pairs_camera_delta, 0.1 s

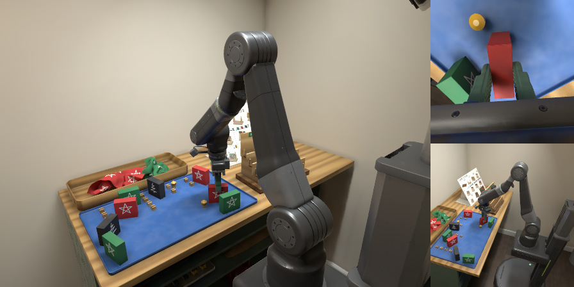R 10 164 1074, 2 93 36, -8 -36 93, 26. Base. Camera 618, -2 -93 -36

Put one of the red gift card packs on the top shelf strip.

position x=+2 y=-29 z=-9 rotation rx=+0.3 ry=-0.3 rz=+0.1 grip=-10 | base forward=+0 left=+0 turn_left=+0.0
